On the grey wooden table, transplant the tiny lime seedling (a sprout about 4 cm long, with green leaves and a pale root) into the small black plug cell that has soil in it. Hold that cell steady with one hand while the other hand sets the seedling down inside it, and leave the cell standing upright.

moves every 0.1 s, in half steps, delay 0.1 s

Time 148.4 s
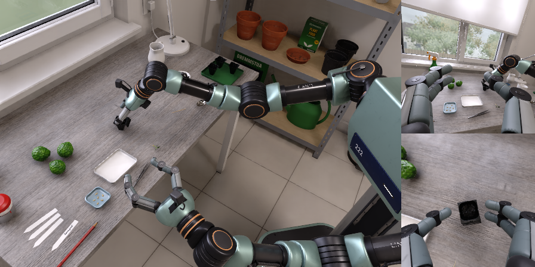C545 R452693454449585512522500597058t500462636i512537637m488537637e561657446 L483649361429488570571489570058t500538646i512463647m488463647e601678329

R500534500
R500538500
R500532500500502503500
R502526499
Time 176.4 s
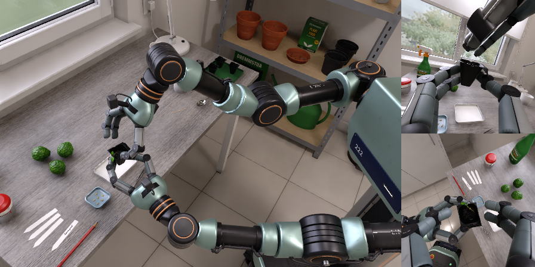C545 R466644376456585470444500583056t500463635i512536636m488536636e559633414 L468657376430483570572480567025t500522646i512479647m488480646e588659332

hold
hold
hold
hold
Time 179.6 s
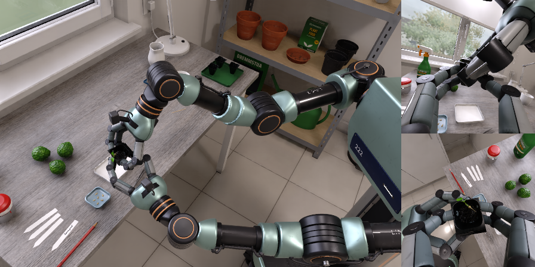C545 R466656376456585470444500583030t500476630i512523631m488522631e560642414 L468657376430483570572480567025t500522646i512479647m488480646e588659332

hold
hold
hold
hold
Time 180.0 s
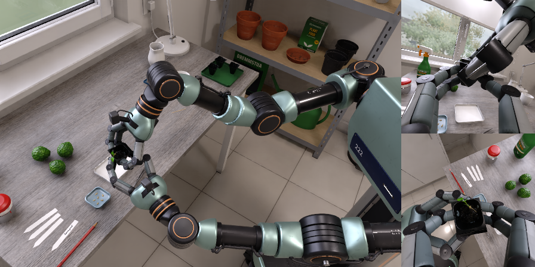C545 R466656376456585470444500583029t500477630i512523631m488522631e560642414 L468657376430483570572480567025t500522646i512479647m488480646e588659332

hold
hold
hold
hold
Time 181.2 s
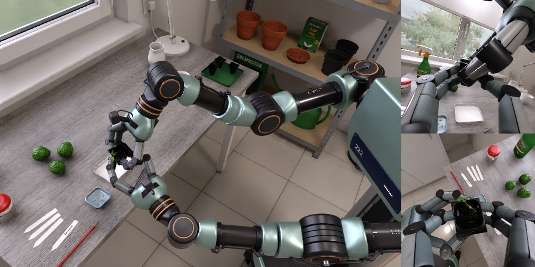C545 R466656376456585470444500583029t500477630i512523631m488522631e560642414 L468657376430483570572480567025t500522646i512479647m488480646e588659332

hold
hold
hold
hold
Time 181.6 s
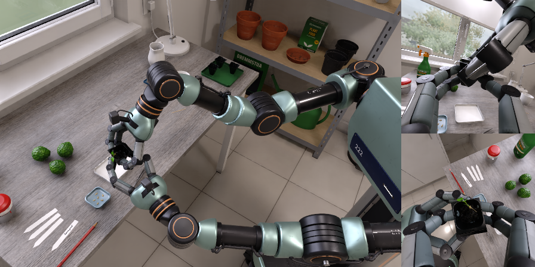C545 R466656376456585470444500583029t500477630i512523631m488522631e560642414 L468657376430483570572480567025t500522646i512479647m488480646e588659332

hold
hold
hold
hold
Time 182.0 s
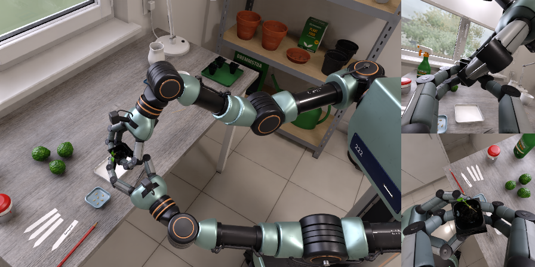C545 R466656376456585470444500583029t500477630i512523631m488522631e560642414 L468657376430483570572480567025t500522646i512479647m488480646e588659332

hold
hold
hold
hold
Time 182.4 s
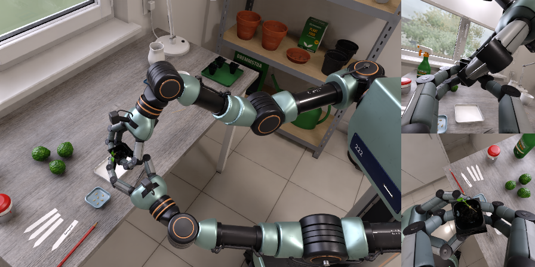C545 R466656376456585470444500583029t500477630i512523631m488522631e560642414 L468657376430483570572480567025t500522646i512479647m488480646e588659332

hold
hold
hold
hold
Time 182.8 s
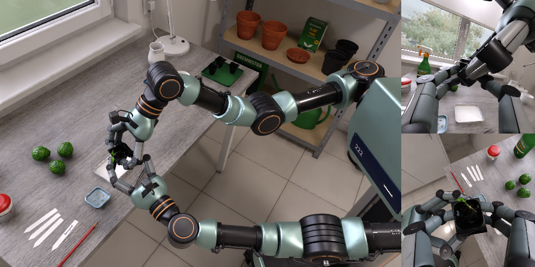C545 R466656376456585470444500583029t500477630i512523631m488522631e560642414 L468657376430483570572480567025t500522646i512479647m488480646e588659332

hold
hold
hold
Lt500500499i500499500m500498500
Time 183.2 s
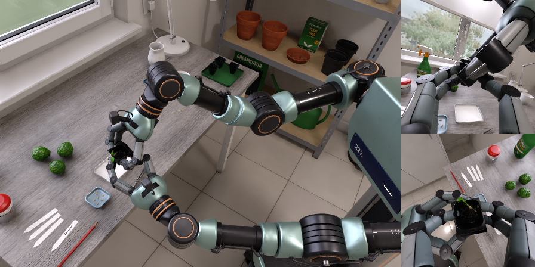C545 R466656376456585470444500583029t500477630i512523631m488522631e560642414 L468657376430483570572480567025t500522646i512479647m488480646e588659332

Lt500507500i500492500m500491500
Lt500514500i500486500m500485500
Lt500514500i500487500m500486500
hold
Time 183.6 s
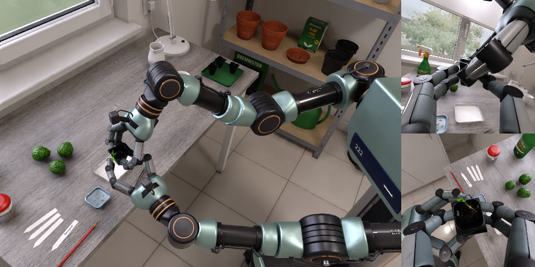C545 R466656376456585470444500583029t500477630i512523631m488522631e560642414 L468657376430483570572480567038t500528646i512473647m488473647e588659332

Lm500496500
hold
L506496498
L516496488
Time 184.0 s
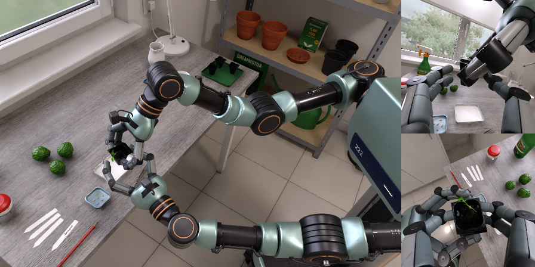C545 R466656376456585470444500583029t500477630i512523631m488522631e560642414 L468657376430483570572480567056t500537646i512465647m488464647e588659332

R503498500 L531496474
R500506517500506500500 L544498459
R498516537500512500500 L549496456
R491528562500520500500 L546498461
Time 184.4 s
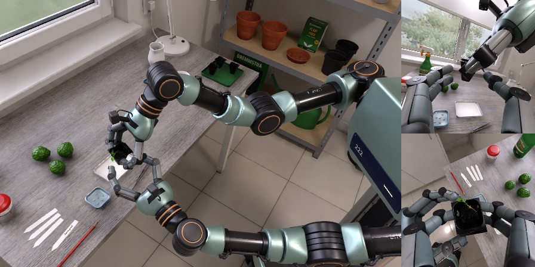C545 R466656377455585471445500584029t500477630i512523631m488522631e560643415 L473657371430483570572480567056t500537646i512465647m488464647e594669331

R487536580500526500500 L538498467
R485542594500528500500 L524498479
R485544594500528500500 L511496492
R485544596500530500500
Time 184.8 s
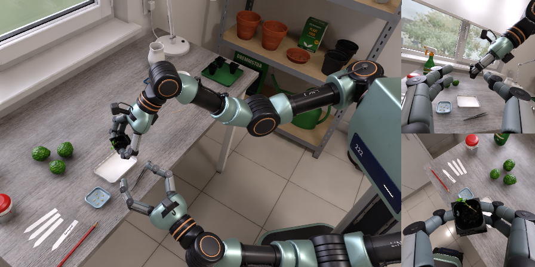C545 R463664393451585479461500592029t500477630i512523631m488522631e560651422 L480657364430483570572480567056t500537646i512465647m488464647e600678330

R485544596500532500500
R485544596501532502500
R485544594501530502500
R485544596500530500500
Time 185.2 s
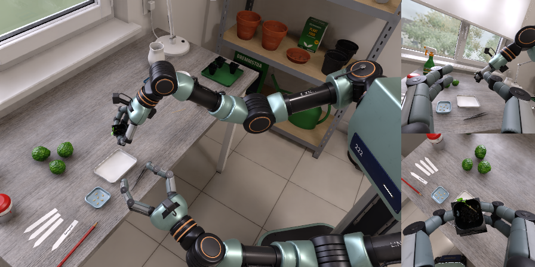C545 R459674414448585490482500598029t500477630i512523631m488522631e561657431 L481657364430483570572480567056t500537646i512465647m488464647e600678330

R485544596500532500500
R485544596500532500500
R485544594501530502500
R485546591501530502500
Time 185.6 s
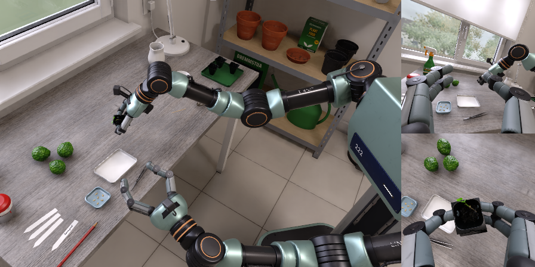C545 R455684435447585502505501600029t500477630i512523631m488522631e561658440 L480657364430483570572480567056t500537646i512465647m488464647e600678330

R488550581500530500500
R492550559500520500500
R497552532
R501544512501502502500
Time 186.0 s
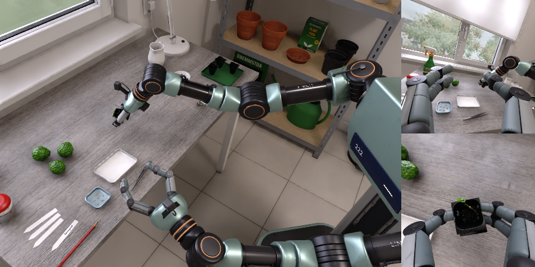C545 R451697453449585513525501597029t500477630i512523631m488522631e561656446 L480657364430483570572480567056t500537646i512465647m488464647e600678330

R504534502
R503526498
R503518498
R503508498
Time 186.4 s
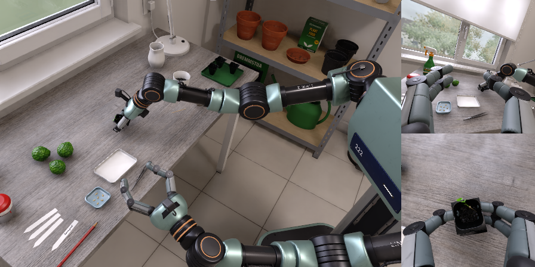C545 R451704454449585513525500597029t500477630i512523631m488522631e561657445 L480657364430483570572480567056t500537646i512465647m488464647e600678330

hold
hold
R504498499
hold
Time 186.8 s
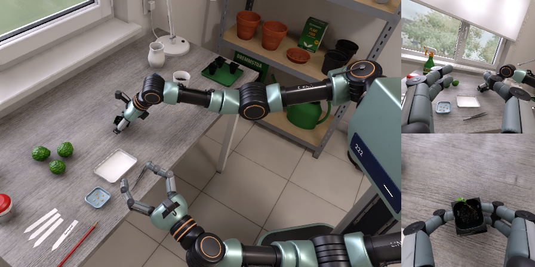C545 R451705454448585513525500597029t500477630i512523631m488522631e561657445 L481656364430483570572480567056t500537646i512465647m488464647e600678330

L502498499
L500498500
hold
L502498499
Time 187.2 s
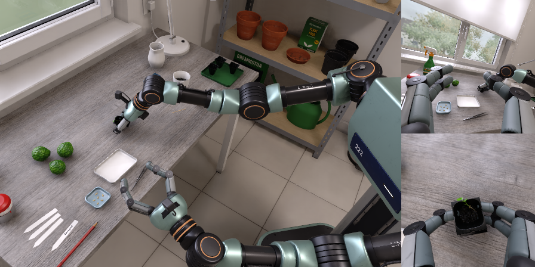C545 R451705454448585513525500597029t500477630i512523631m488522631e561657445 L480657364430483570572480567056t500537646i512465647m488464647e600677330

hold
hold
hold
hold
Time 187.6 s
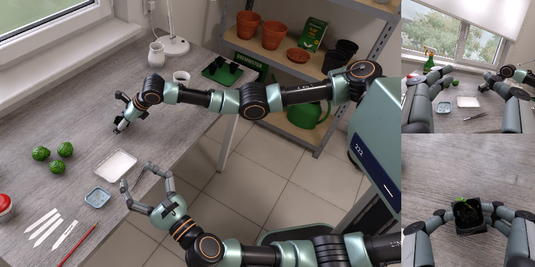C545 R451706454448585513525500597029t500477630i512523631m488522631e561657445 L480657364430483570572480567056t500537646i512465647m488464647e600677330

hold
hold
hold
hold
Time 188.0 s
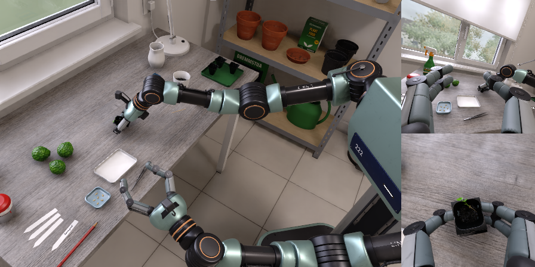C545 R451706454448585513525500597029t500477630i512523631m488522631e561657445 L480657364430483570572480567056t500537646i512465647m488464647e600677330

hold
hold
hold
hold
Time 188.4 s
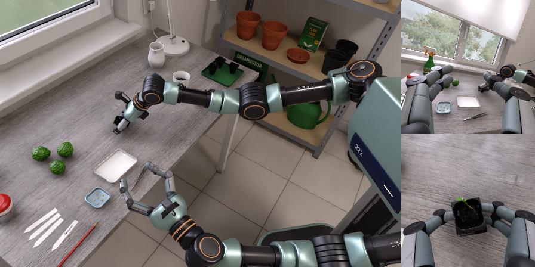C545 R451706454448585513525500597029t500477630i512523631m488522631e561657445 L480657364430483570572480567056t500537646i512465647m488464647e600677330

hold
hold
hold
hold
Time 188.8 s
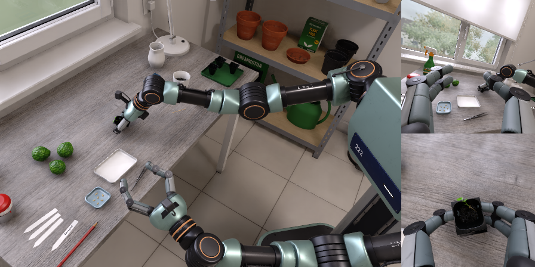C545 R451706454448585513525500597029t500477630i512523631m488522631e561657445 L480657364430483570572480567056t500537646i512465647m488464647e600677330

hold
hold
hold
hold
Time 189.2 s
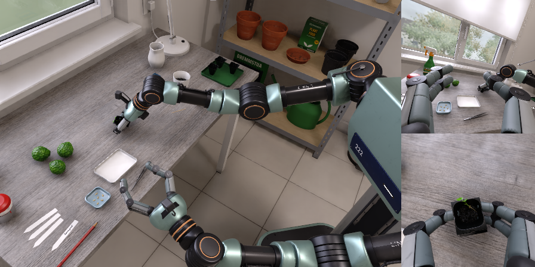C545 R451706454448585513525500597029t500477630i512523631m488522631e561657445 L480657364430483570572480567056t500537646i512465647m488464647e600677330

hold
hold
hold
hold
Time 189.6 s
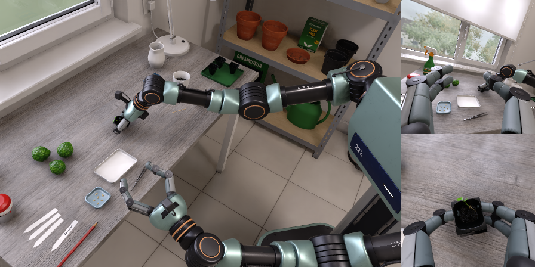C545 R451706454448585513525500597029t500477630i512523631m488522631e561657445 L480657364430483570572480567056t500537646i512465647m488464647e600677330

hold
hold
hold
hold
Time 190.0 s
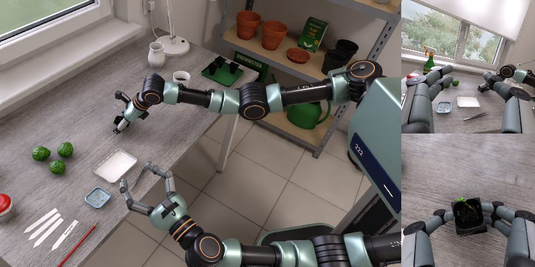C545 R451706454448585513525500597029t500477630i512523631m488522631e561657445 L480657364430483570572480567056t500537646i512465647m488464647e600677330

hold
hold
hold
hold
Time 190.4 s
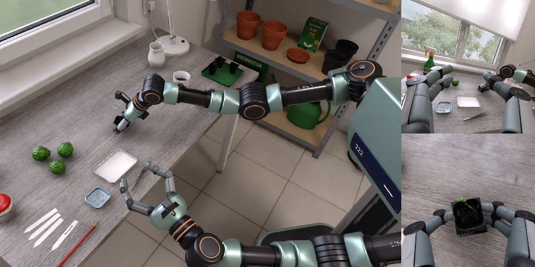C545 R451706454448585513525500597029t500477630i512523631m488522631e561657445 L480657364430483570572480567056t500537646i512465647m488464647e600677330

hold
hold
hold
Ri500498499
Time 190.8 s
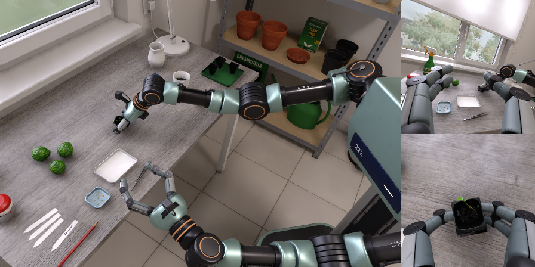C545 R451706454448585513525500597029t500477630i512523631m488522631e561657445 L480657364430483570572480567056t500537646i512465647m488464647e600677330

Rt500499501i500501500m500501501
Rt500493503i500507503m500507503
Rt500488504i500512504m500512505
Rt500489503i500511504m500512504
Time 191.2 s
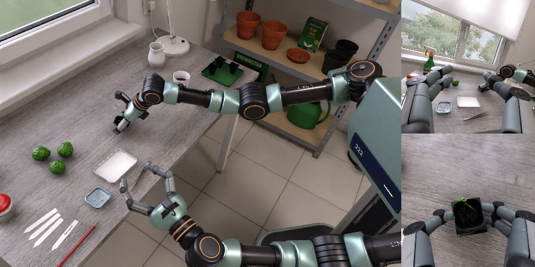C545 R451706454449585513525500597032t500475631i512525632m488524632e561657445 L480657364430483570572480567056t500537646i512465647m488464647e600677330

hold
R504494499t500496502i500504502m500505502
R504472499t500493508i500507508m500508508
R503444498t500494509
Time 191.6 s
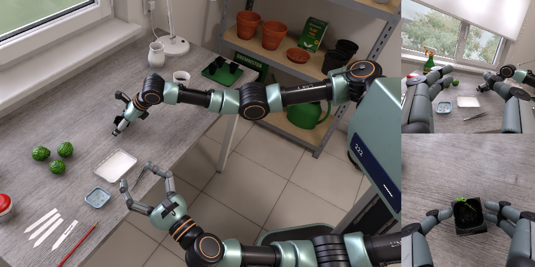C545 R451706454448585513525500597054t500464634i512536636m488536636e561657445 L480657364430483570572480567056t500537646i512465647m488464647e600677330

R506420485t500496506
R512412469m500500502
R513412458
R512418456
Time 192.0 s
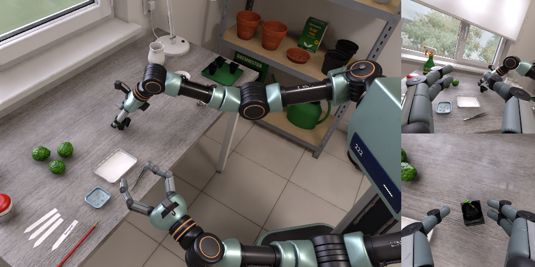C545 R452691451448585513525501597067t500458643i512542643m488543644e561656444 L480657364430483570572480567056t500537646i512465647m488464647e600677330

R510430457t500499499
R510448467t500499500
R507466480
hold
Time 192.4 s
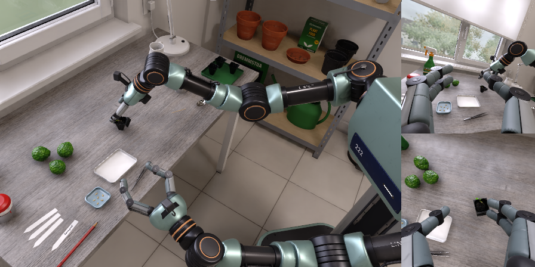C545 R454677443448585513525500597067t500458642i512542644m488542644e559653440 L480657364430483570572480567056t500537646i512465647m488464647e600677330

hold
hold
hold
hold
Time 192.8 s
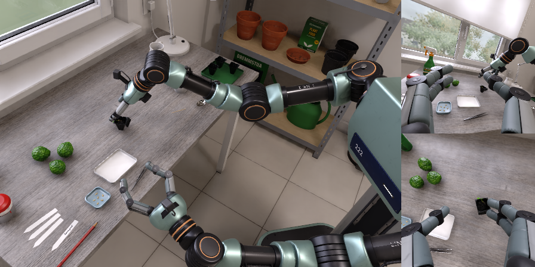C545 R454676442448585513525500597068t500457643i512542644m488542644e559653439 L480657364430483570572480567056t500537646i512465647m488464647e600677330

hold
hold
hold
hold
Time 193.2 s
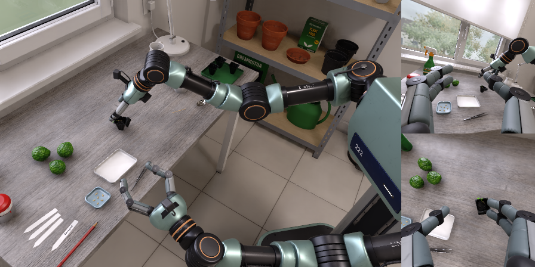C545 R454676442448585513525500597068t500457643i512542644m488542644e559653439 L480657364430483570572480567056t500537646i512465647m488464647e600677330

hold
hold
hold
hold
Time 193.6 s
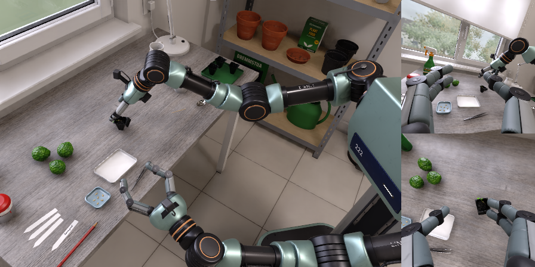C545 R454676442448585513525500597068t500457643i512542644m488542644e559653439 L480657364430483570572480567056t500537646i512465647m488464647e600677330

hold
hold
hold
hold
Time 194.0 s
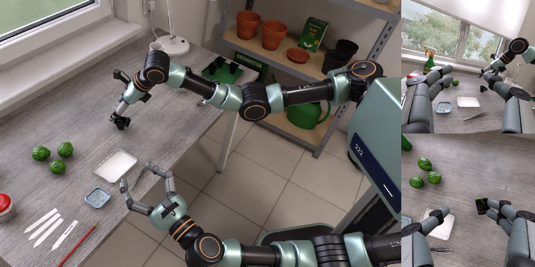C545 R454676442448585513525500597068t500457643i512542644m488542644e559653439 L480657364430483570572480567056t500537646i512465647m488464647e600677330

done
